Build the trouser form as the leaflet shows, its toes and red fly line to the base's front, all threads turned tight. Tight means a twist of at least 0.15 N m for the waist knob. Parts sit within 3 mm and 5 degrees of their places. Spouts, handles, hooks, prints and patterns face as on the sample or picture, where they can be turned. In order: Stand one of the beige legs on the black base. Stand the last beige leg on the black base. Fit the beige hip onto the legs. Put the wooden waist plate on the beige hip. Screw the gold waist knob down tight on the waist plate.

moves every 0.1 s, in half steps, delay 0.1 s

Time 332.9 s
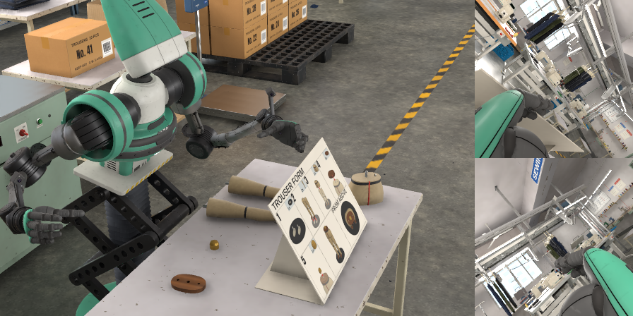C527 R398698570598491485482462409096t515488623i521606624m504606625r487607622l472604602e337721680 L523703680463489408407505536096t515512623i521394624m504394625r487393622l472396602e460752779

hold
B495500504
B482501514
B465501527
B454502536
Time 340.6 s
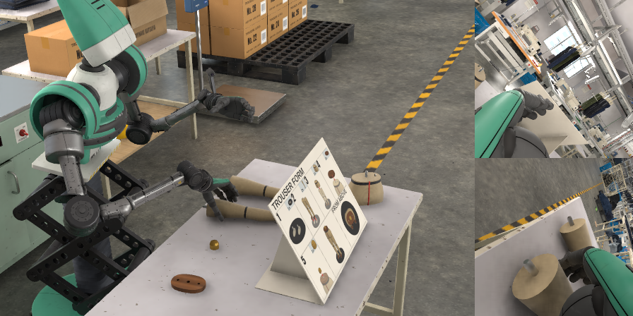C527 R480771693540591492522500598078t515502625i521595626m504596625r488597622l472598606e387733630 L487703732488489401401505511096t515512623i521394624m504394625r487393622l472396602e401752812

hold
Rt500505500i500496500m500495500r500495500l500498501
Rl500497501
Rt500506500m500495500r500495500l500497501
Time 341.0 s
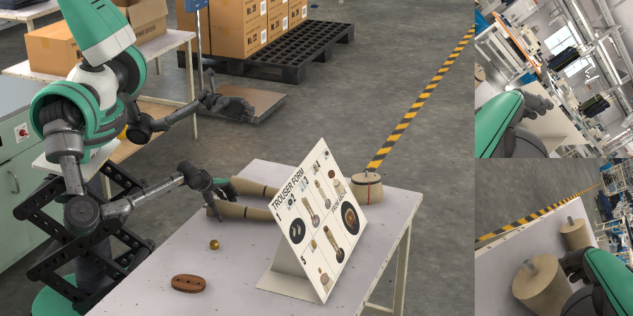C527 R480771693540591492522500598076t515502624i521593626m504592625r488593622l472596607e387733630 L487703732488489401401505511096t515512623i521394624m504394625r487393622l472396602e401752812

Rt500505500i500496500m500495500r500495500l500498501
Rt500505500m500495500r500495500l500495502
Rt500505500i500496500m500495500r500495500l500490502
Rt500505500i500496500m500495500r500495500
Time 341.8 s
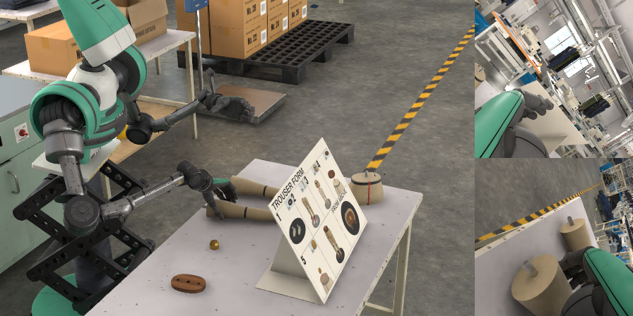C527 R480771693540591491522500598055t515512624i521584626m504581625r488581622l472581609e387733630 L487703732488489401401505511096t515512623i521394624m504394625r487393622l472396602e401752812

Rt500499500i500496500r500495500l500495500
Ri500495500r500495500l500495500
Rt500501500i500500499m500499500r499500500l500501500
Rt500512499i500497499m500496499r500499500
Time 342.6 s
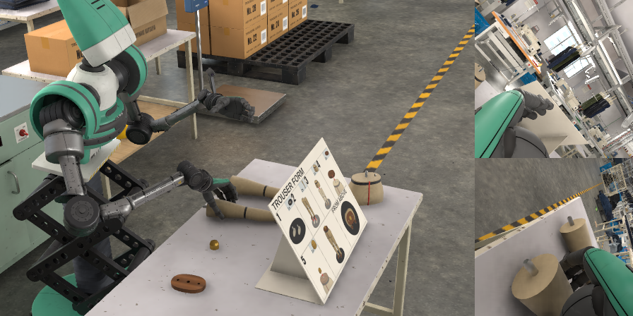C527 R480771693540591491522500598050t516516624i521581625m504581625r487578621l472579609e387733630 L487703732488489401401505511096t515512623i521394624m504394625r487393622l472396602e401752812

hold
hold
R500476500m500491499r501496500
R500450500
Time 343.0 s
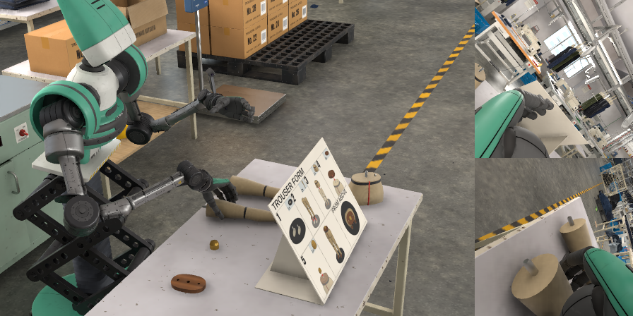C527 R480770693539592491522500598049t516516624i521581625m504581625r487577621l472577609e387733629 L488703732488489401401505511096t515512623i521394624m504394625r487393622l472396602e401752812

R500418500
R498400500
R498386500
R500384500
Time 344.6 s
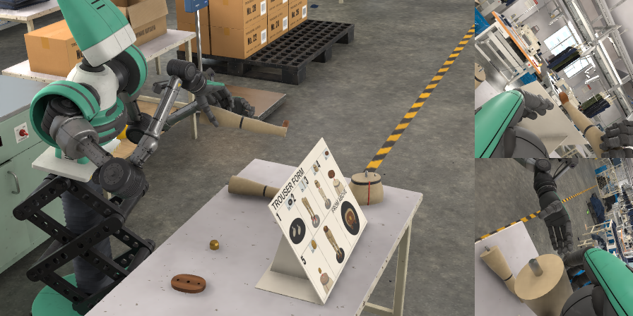C527 R480691692539592491522500597049t516516624i521580625m504581626r487577622l472577609e418705630 L488703732488489401401505511096t515512623i521394624m504394625r487393622l472396602e401752812

hold
R500498500
B500499500
B501493497
B502480492
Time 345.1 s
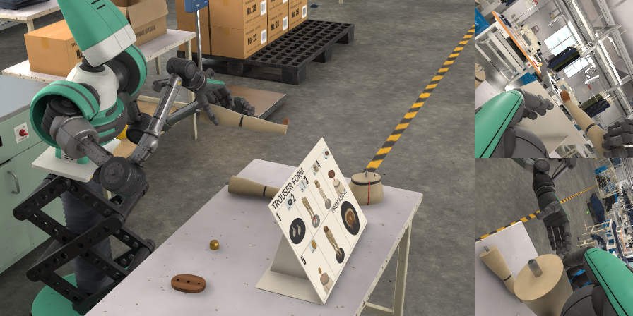C527 R480691692539592491522500597049t516516624i521580625m504581626r487577622l472577609e418705629 L488703732488489401401505512096t515512623i521394624m504394625r487393622l472396602e401752811

B504465486
R497500488 B505452481
B506444477
B507439476
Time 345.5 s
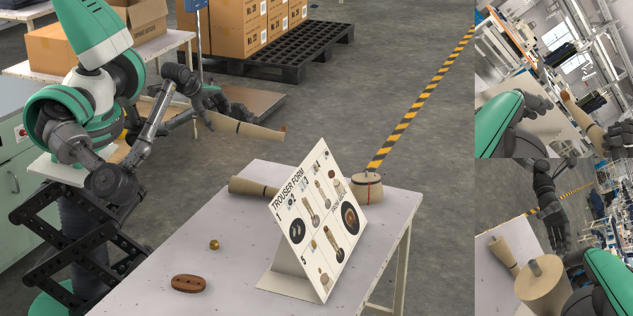C527 R476691673539592489527500596049t516516624i521580625m504581626r487577622l472577609e411705609 L485703712484489402401505516096t515512623i521394624m504394625r487393622l472396602e402752792

B507438476
B506441477
B505448478
B504458482
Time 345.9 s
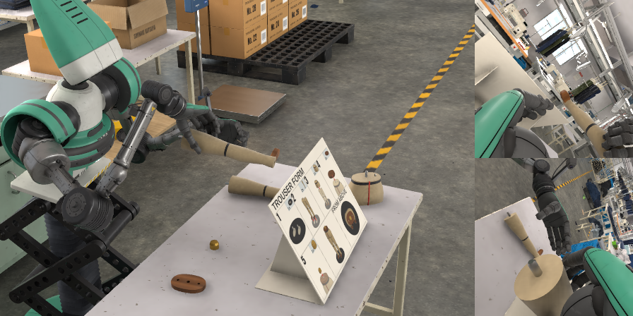C527 R468691640538592487533499594049t516516624i521580625m504581626r487577622l472577609e399705582 L480703678477489403403505522096t515512623i521394624m504394625r487393622l472396602e403752765

B503471488
B502486495
B502492497
B504484494
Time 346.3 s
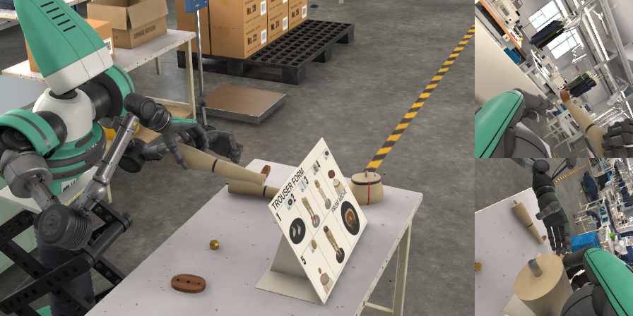C527 R463691626538592486536499593049t516516624i521580625m504581626r487577622l472577609e394705573 L477703664474489404403505525096t515512623i521394624m504394625r487393622l472396602e403752756

B508469488
B511455483
B513444479
B515439477
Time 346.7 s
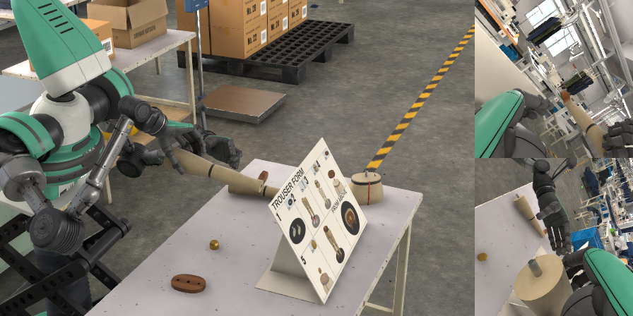C527 R460691609537591484539500592049t515516624i521580625m504581626r487577622l472577609e387705555 L475703647471489405404505529096t515512623i521394624m504394625r487393622l472396602e403752737

B515438477
B514442478
B512448481
B510458484
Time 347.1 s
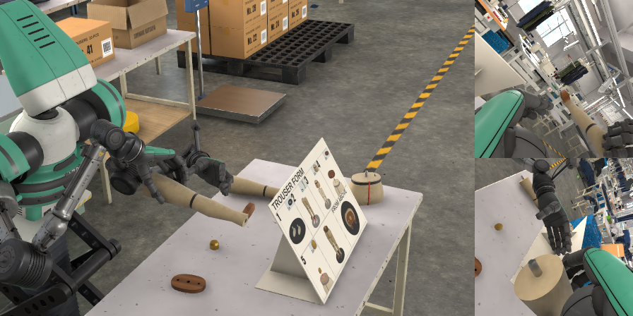C527 R451691577536592482545499589049t515516624i521580625m504581626r487577622l472577609e375705528 L468703613465489407406505535096t515512623i521394624m504394625r487393622l472396602e403752710

B508470489
B504484494
hold
hold
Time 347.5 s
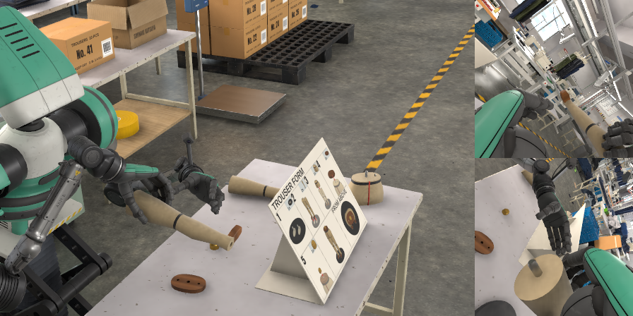C527 R446691562536592482548499588049t515516624i521580625m504581626r487577622l472577609e371705520 L464703598462489408407505538096t515512623i521394624m504394625r487393622l472396602e402752700

hold
hold
hold
R504500496504504504500 L502496500505502494500
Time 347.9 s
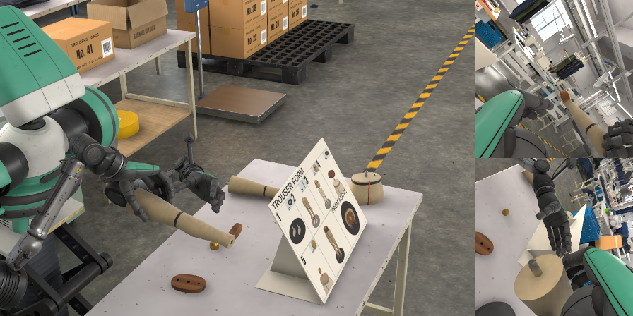C527 R446691564536591481548499588049t515516624i521580625m504581626r487577622l472577609e371705520 L465703600462489408407505538096t515512623i521394624m504394625r487393622l472396602e402752700

R512502497507510509500 L505494507511504489500
R523504494513516515500 L511492511518506482500
R529508489518522520500 L513490509522508478500
R532508485520524522500 L513488507525510474500
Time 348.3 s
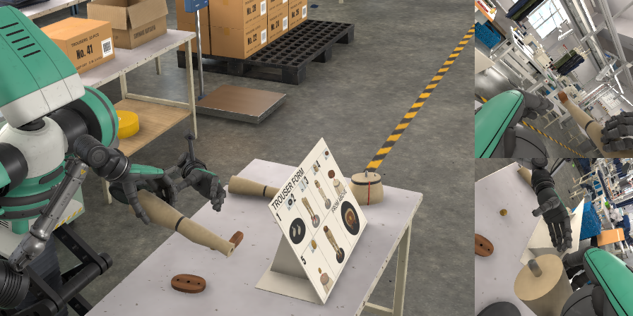C527 R449692563527595485555498584049t515516624i521580625m504581626r487577622l472577609e374704521 L466702601459501409409510541096t515512623i521394624m504394625r487393622l472396602e410749703

R532508485520524522500 L513488507527510475500
R532508485520524522500 L513488509527510475500
R531510487520524522500 L513488511527510475500
R532510485520524520500 L513488511525508472500
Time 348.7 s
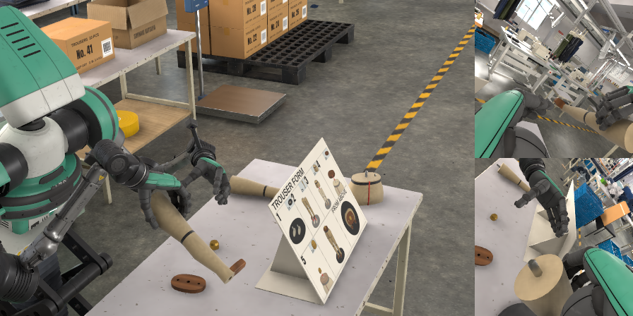C527 R455694560509600496569497572049t515516624i521580625m504581626r487577622l472577609e378702524 L469701603455525415415517550096t515512623i521394624m504394625r487393622l472396602e422742707

R532510485520524520500 L513488509525508470500
R532510485522526518500 L511488509523508468500
R532510485522526518500 L511488509519508468500
R530510483525524515500 L511490509515508467500
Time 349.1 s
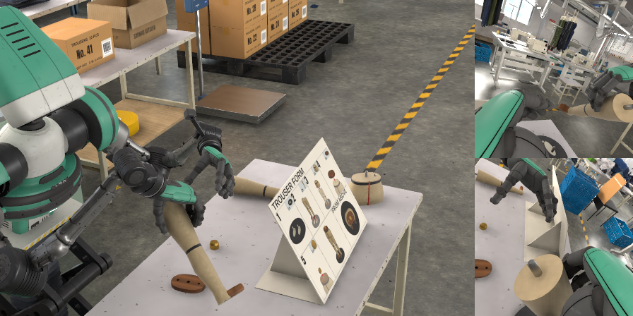C527 R461697558495599512581498558049t515516624i521580625m504581626r487577622l472577609e382702526 L472700605458549423423525558096t515512623i521394624m504394625r487393622l472396602e431734709

R530510485527524513500 L511490509514508465500
R528512483527524513500 L509490511514508465500
R528512483527524513500 L509490511514508465500
R528512483527524511500 L509492509514508465500
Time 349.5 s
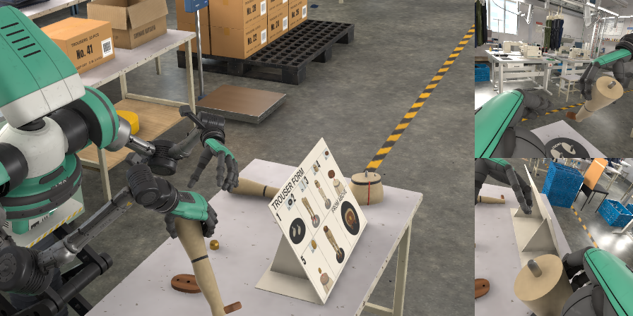C527 R467699555488594532590497543049t515516624i521580625m504581626r487577622l472577609e384703528 L474699608467565431434536566096t515512623i521394624m504394625r487393622l472396602e436730711

R528512485527526511500 L509492509514508463500
R528512485527526511500 L509492509514508463500
R528512485529524509500 L509490511512508465500
R528512485529524507500 L509492509511508467500
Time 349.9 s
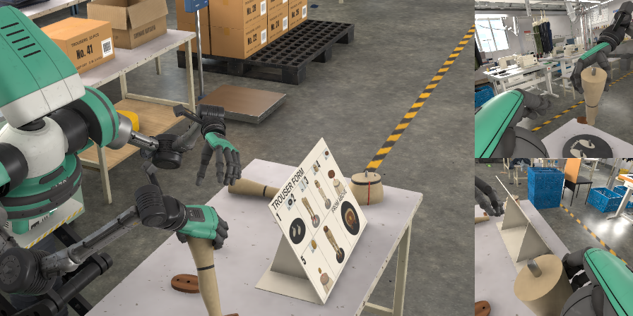C527 R473702553488585552597498526049t515516624i521580625m504581626r487577622l472577609e384705530 L477698610482578440448545573096t515512623i521394624m504394625r487393622l472396602e439725712

R526512483530526505500 L507494509511508469500
R526514483530526503500 L505494507509506475500
R526514483530524503500 L504496504506504482500
R525514486530524501500 L502498502503502490500
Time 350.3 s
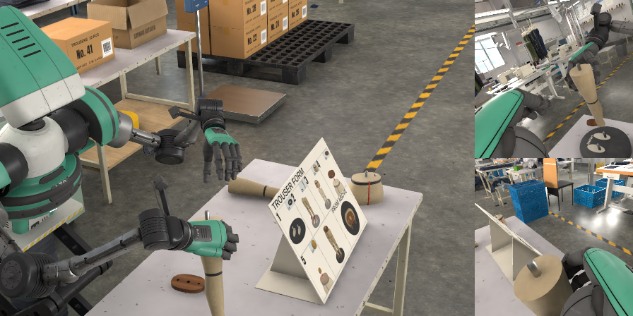C527 R479705550496571570600498508049t515516624i521580625m504581626r487577622l472577609e384709531 L479697612496584446462548579096t515512623i521394624m504394625r487393622l472396602e440723713

R523512486530526499500
R522514486528524499500
R522512486526522501500
R517510490522518500500
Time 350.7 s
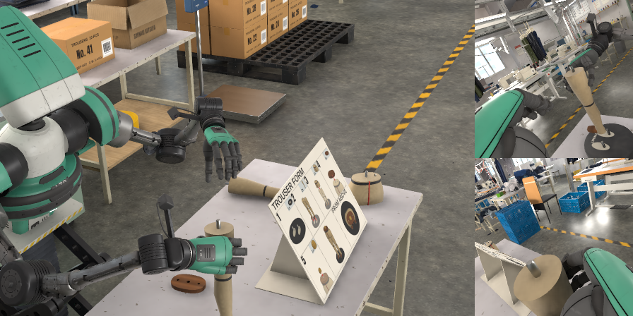C527 R485707547509555583600498490049t515516624i521580625m504581626r487577622l472577609e382715533 L480697612498585447463549579096t515512623i521394624m504394625r487393622l472396602e440723713

R513506493516512500500
R506502497508506499500
Rt501526494m500491497r501495499
hold
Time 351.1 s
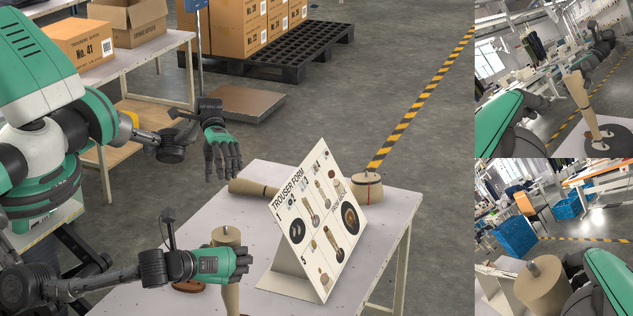C527 R488708546516546587598499483049t515516624i521580625m504581626r487577622l472577609e381717534 L480697612498585447463549579096t515512623i521394624m504394625r487393622l472396602e440723713

hold
hold
R498498502
L498498502
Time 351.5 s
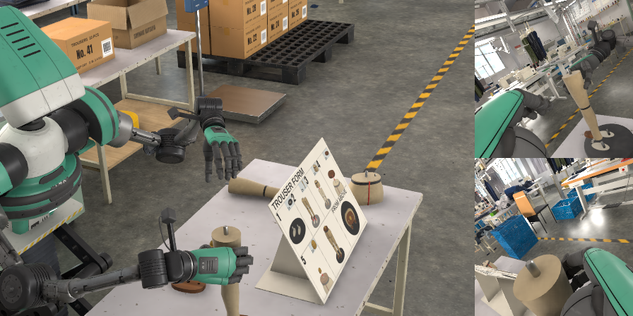C527 R487708546516547587598499483049t515516624i521580625m504581625r487577621l472577609e381717534 L480697612498585447463549579096t515512623i521394624m504394625r487393622l472396602e440723713

R498498502
L500498502
R500498502 L500498502
hold
R500500502500500502500
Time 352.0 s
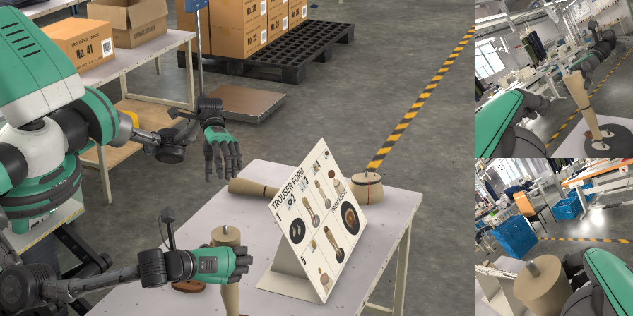C527 R487708547516547587598499483049t515516624i521580625m504581625r487577621l472577609e381717534 L480697612498585447463549579096t515512623i521394624m504394625r487393622l472396602e440723713

R500508502498502502500
R502518502494502503500t502526494i499487498r501496500
R504524504492500503500
R504520504492500503500
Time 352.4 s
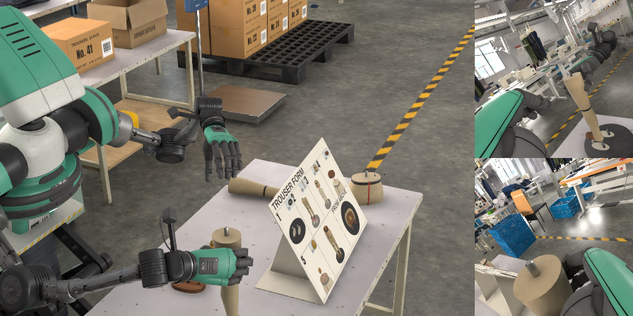C527 R488711547515549586598501482049t515516624i521580625m504581625r488577621l472577609e381718534 L479697612498585447463549579096t515512623i521394624m504394625r487393622l472396602e440723713

R502512502
R500504500
hold
hold
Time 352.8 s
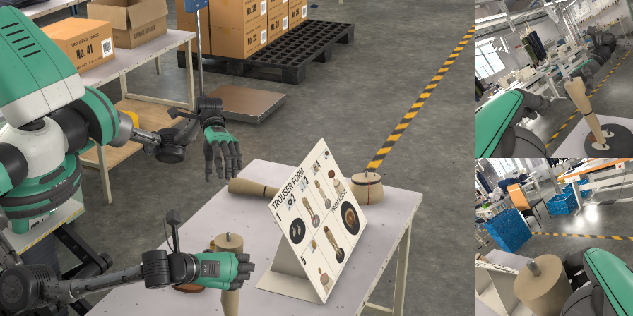C527 R488713547515552584598501482049t516516624i520580625m504581625r488577622l472577609e381718534 L479697612498585447463549579096t515512623i521394624m504394625r487393622l472396602e440722713

R500500498
R503504494
R503502494
hold
hold
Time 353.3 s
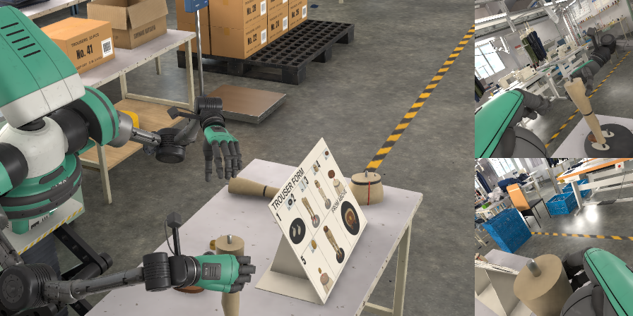C527 R489714546515552584598501482049t516516624i520580625m504581625r488577622l472577609e381718534 L479697612498585447463549579096t515512623i521394624m504394625r487393622l472396602e440723713

hold
R498502500
R498506498
R498508498
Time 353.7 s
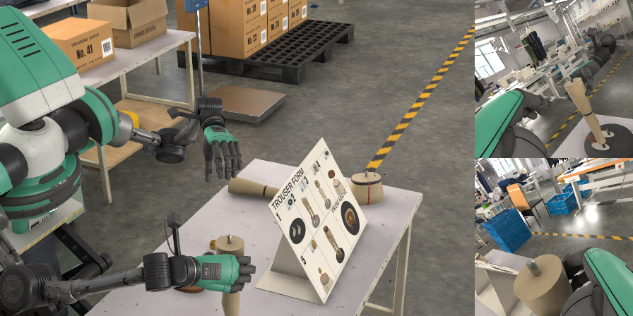C527 R489715546515552584598501482049t516516624i520580625m504581625r488577622l472577609e381718534 L479697612498585447463549579096t515512623i521394624m504394625r487393622l472396602e440723713

R500508500
R500508500
R500510500
R498510500
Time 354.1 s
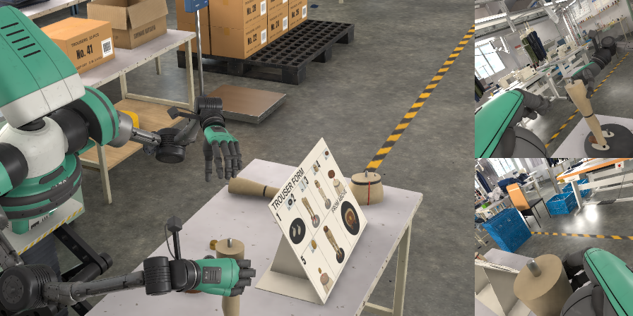C527 R489717546515552584598501482049t516516624i520580625m504581625r488577622l472577609e381719535 L479697612498585447463549579096t515512623i521394624m504394625r487393622l472396602e440723713

R498510500
R500508500
R500510500
R500510502
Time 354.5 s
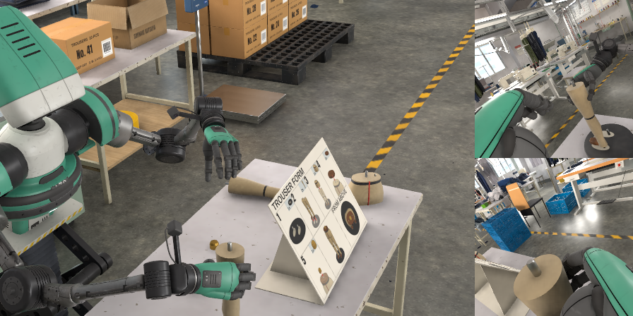C527 R489719546515552584598501482049t516516624i520580625m504581625r488577622l472577609e381719535 L479697612498585447463549579096t515512623i521394624m504394625r487393622l472396602e440723713

R498510502
R498508500
R500508500
R500506500
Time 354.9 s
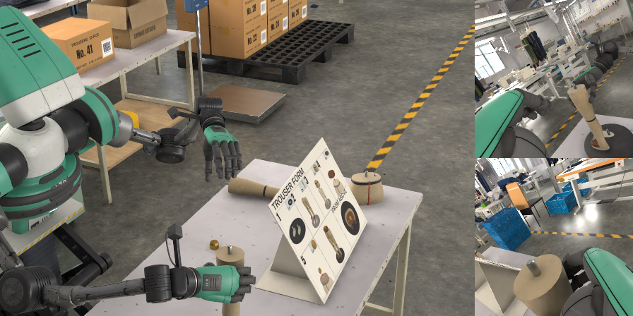C527 R489721546515552584598501482049t516516624i520580625m504580625r488577622l472577609e380720535 L479697612498585447463549579096t515512623i521394624m504394625r487393622l472396602e440723713

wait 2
Rt500513498i500493500m500495499r500498500
Rt500501500i500500501m500499500r500499500
Rt500499500i500501500m500501500r500501500l500501500
Rt500499500i500502500m500502500r500502500l500502500
R500500500t500499500m500503500r500503500l500503500
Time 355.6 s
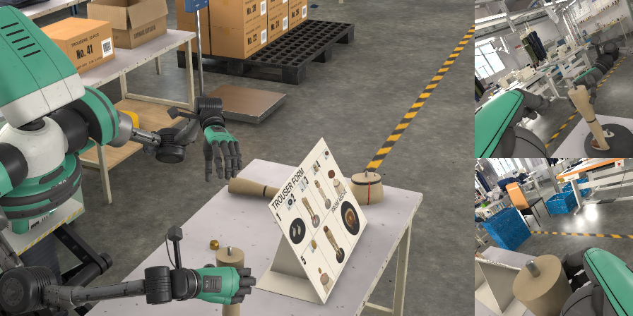C527 R489722546515552584598501482054t516513624i521582626m504582625r488578622l472578609e380720535 L479697612498585447463549579096t515512623i521394624m504394625r487393622l472396602e440723713

Rt500498500i500503500m500503500r500503500l500504500
Rt500490500i500508500m500508500r500510500l500512500
Rt499489500r500510500l500511499
Rt499492500i500504500m500504500
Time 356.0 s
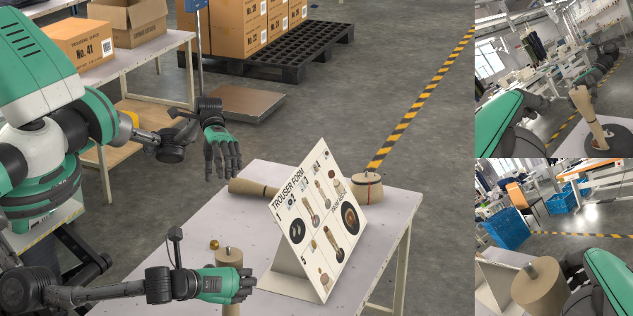C527 R489722546515552584598501482069t516505625i521589626m504589625r488587622l472590609e380720535 L479697612498585447463549579096t515512623i521394624m504394625r487393622l472396602e440723713

Rt499499500l501502499
hold
Rt500502500
hold
